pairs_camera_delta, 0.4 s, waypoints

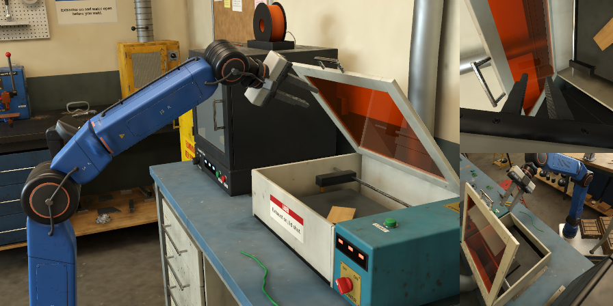R 205 -150 1261, 78 21 58, -49 79 36, 34. Camera 641, -4 -96 -28

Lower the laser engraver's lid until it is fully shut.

position x=-10 y=-69 z=-24 rotation rx=-10.3 ry=+7.2 rz=-11.8
